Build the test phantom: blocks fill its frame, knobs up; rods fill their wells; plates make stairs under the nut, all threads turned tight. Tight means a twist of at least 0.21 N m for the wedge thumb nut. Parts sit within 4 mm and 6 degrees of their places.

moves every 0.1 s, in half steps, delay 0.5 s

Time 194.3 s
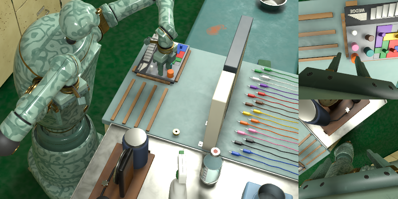C549 R446778472500600500432500427110e400760432 L530825563501600501551499586043e525770636

L517500373498424500500
L517504375498426500500
L517512379498428498500
L516528397498438498500
L512540421498452498500
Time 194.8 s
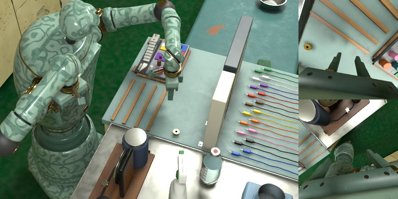C549 R446778472500600500432500427110e400760432 L534826529500600501484499599043e527772601

L509536455498472498500
L505524480498486498500
L502510494
hold
hold
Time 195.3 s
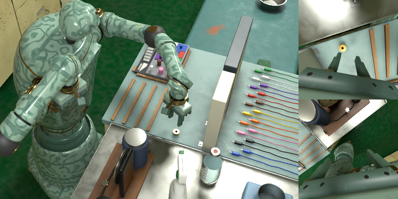C549 R446778472500600500432500427110e400760432 L538831500499600501431499573043e515779569

hold
hold
hold
hold
L502508502
L502518502500502500500
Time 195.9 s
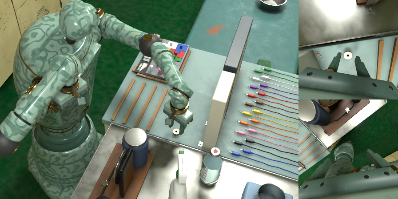C549 R446778472500600500432500427110e400760432 L538835498500600500427500568043e512782565

L502524502
L502524502
L500518502
L500512502
hold
L500502500498500500460
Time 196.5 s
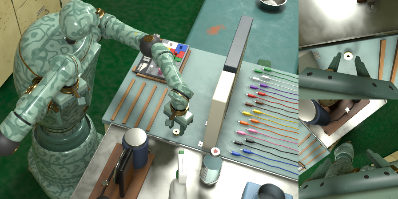C549 R446778472500600500432500427110e400760432 L539838498500600500428500569043e513784566

L498500500498500500460
L498498502500500500462
hold
L500496500
L500490500
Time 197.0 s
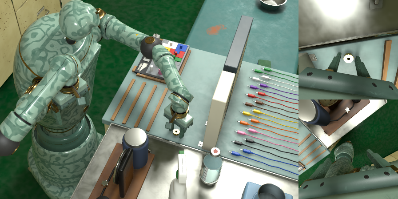C549 R446778472500600500432500427110e400760432 L539841498500600500428500569038e514786566

L500478500
L498454500
L498432502
L498420502
L498422502
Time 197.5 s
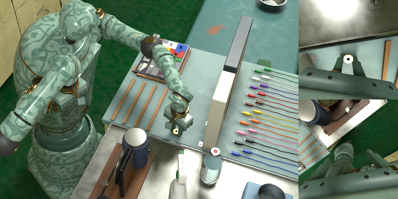C549 R446778472500600500432500427110e400760432 L539841498499600500428500569026e514785566

L497442508500498500500
L497466520500496500500
L494484550500490500500
L490494581500482500500
L486498607500476502500
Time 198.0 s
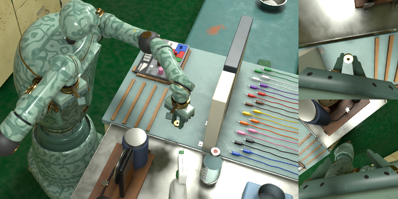C549 R446778472500600500432500427110e400760432 L539824498500600500428500569026e510776565

L483500623502474502500
L481500629502472502500
L481500627502472502500
L483500627502472502500
L483500629502472500500
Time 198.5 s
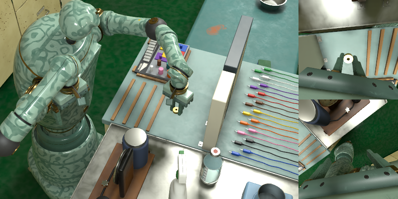C549 R446778472500600500432500427110e400761432 L537819514500600499420501559026e522771585

L483500627502472500500
L481500627502472502500
L481500627502472502500
L483498627502472502500
L483498627502472500500
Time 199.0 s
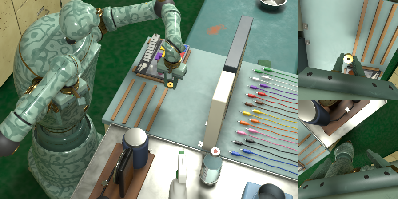C549 R446778472500600500432500427110e400761432 L533819548501600499407501537026e528772621

L483500627502470500500
L483500627502470502500
L483498627502472502500
L481498627502472500500
L481500625502472500500
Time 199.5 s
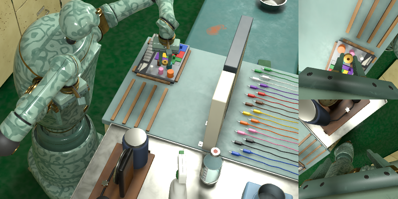C549 R446778472500600500432500427110e400761432 L529819582500600499401500512026e518776654

L483500617500474500500
L486500605500476502500
L490508578502482500500
L493516548502490500500
L496518522502496500500
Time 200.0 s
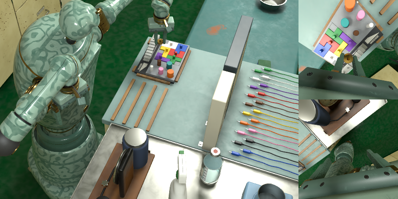C549 R446778472500600500432500427110e400761432 L524818616501600500401500485026e496786680

L499514508
L500508502
hold
hold
hold
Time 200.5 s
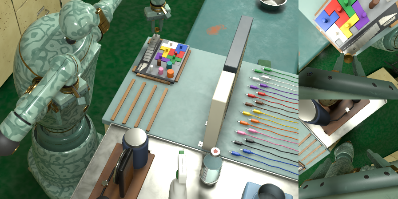C549 R446778472500600500432500427110e400761432 L522821634500600500404500472026e481794688

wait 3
L500500500
L500502502
L500506502502498502500
L500510500
L500514500500500500500
L498516500
L498514500
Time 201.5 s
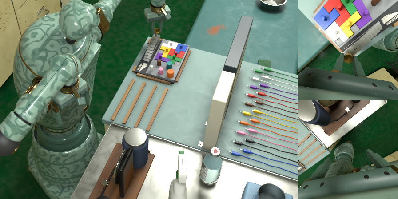C549 R446778472500600500432500427110e400760432 L522823635500600500404500472026e480794688

L502514502
hold
hold
hold
L502504502500524500500
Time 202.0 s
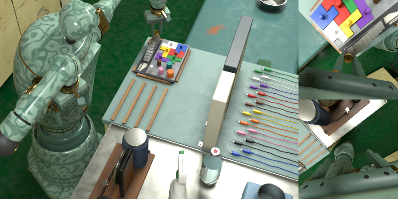C549 R446778472500600500432500427110e400760432 L522826635500600500404500471026e479795688

L502504502500552500500
L502504502500578500500
L502504502500598500500e498502500
L504504502500606500500
L504504502500606500500
L504504502500606500500
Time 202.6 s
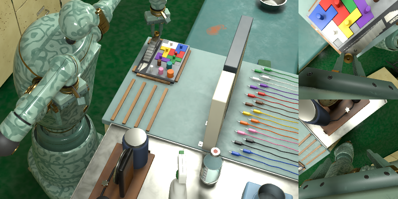C549 R446778472500600500432500427110e400760432 L522827635500600500401500483026e479795688

L504504502500608500500
Re500498500 L504504500500608500500e502504498
L504504500500608500500
L504504500500608500500
L504504500500606500500
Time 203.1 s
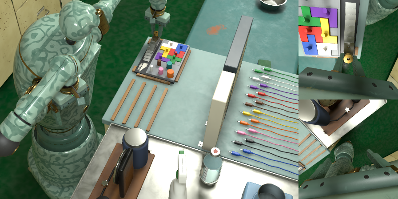C549 R446778472500600500432500427110e400761432 L522827634500600500426500567026e479794688

L504504500500608500500
L504504500500608500500
L504504500500608500500
L504504500500608500500
L502504498500606500500e502502502
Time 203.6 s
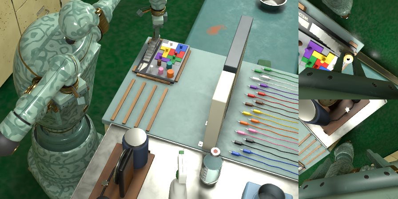C549 R446778472500600500432500427110e400760432 L522827634500600500517500598026e479794688

L502504498500606500500
L502502498500608500500
L502502500500608500500
L502502500500610500500
L502502500500608500500e502502500
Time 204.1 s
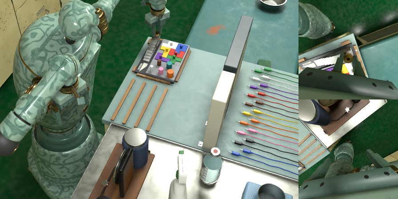C549 R446778472500600500432500427110e400761432 L522827634500600500592500539026e479793689

L502502500500606500500
L502502500500604500500
L500502500500586500500
L500502500500564500500
L502502500500538500500
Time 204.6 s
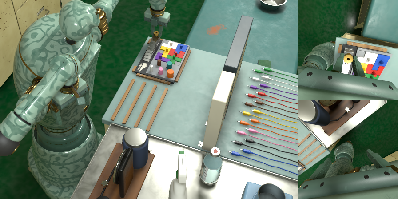C549 R446778472500600500432500427110e400761432 L522827634500600500582500443026e479793689

hold
hold
hold
L500502500500502500510
L500502500500502500509
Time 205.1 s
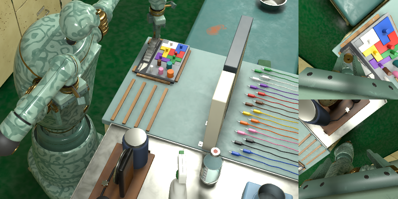C549 R446778472500600500432500427110e400761432 L522827634500600500520500402026e478792689

L500502500500500500500
L500500500
L500498500500486500500
L502498500500464500500
L502500500500436500500
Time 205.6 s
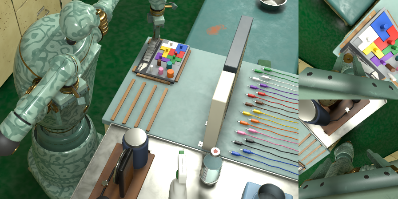C549 R446778472500600500432500427110e400761432 L522827634500600500517500401035e478792689

L500500500500410500500
L500500502500398500500
L500498502500392498500
L500498500500390498500
L498500500500392500500
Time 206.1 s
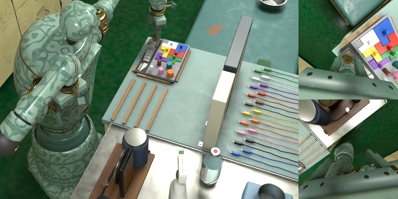C549 R446778472500600500432500427110e400761432 L522827634500600500543500410035e478792689

L498500500500392500500e504506500
L500500500500392500500
L500500500500392498500
L500500500500392498500
L500498500500394498500
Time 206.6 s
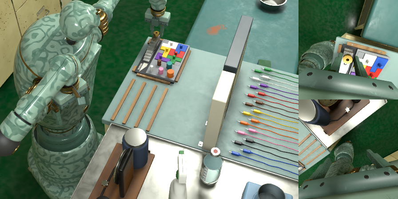C549 R446778472500600500432500427110e400761432 L522827634500600500599500487035e478792689

L500498500500392500500
L498500500500390500500e502506498
L498500500500392500500
L500498500500392498500
L500500500500392500500
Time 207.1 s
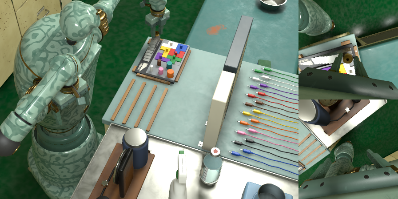C549 R446777472500600500432500427110e400761432 L522828634501600501563499577035e479793689

L498500500500392500500
L498500500500394500500
L498500500500390498500e502508500
L500498500500390498500
L500498500500392500500
